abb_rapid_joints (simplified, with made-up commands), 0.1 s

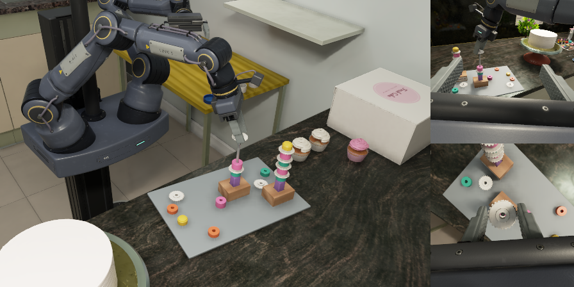R joints -53 60 -54 49 34 71 159, 609 88 216, 31 22 -92, 57 -82 0, 42. L joints 3 -60 -17 137 46 53 100, 248 215 352, 82 -56 -7, -57 -82 -1, 110. Torso joints 533. Camera 1161 -596 786, -56 60 -57, 70 71 6
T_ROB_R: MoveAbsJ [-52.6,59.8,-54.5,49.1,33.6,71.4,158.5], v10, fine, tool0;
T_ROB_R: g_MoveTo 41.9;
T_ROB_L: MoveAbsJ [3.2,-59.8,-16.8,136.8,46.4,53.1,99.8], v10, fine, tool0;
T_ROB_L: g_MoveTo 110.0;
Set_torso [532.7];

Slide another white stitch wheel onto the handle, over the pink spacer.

T_ROB_R: MoveAbsJ [-52.1,60.7,-54.4,47.6,33.3,72.7,159.0], v60, fine, tool0;
T_ROB_R: g_MoveTo 32.1;
